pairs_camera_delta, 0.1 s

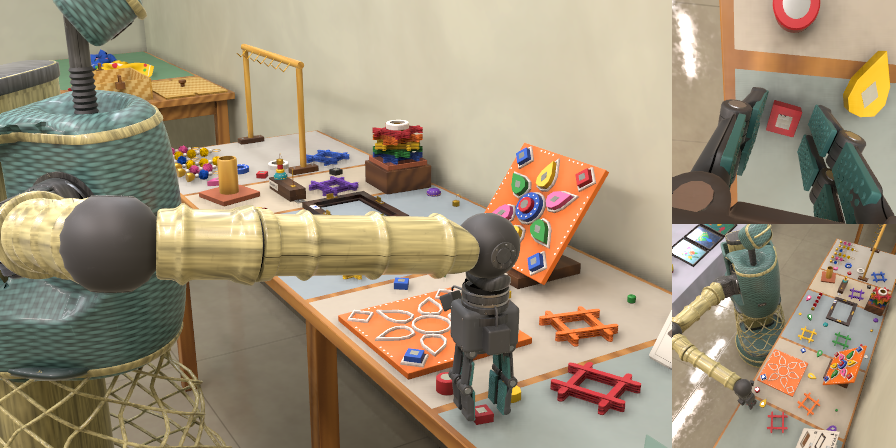R 206 245 1236, 3 94 34, 96 -12 24, 40. Base. Camera 1487, -3 -94 -34

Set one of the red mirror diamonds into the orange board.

position x=+0 y=+7 z=+3 rotation rx=+0.0 ry=-0.1 rz=+0.0 | base forward=+0 left=+0 turn_left=+0.0
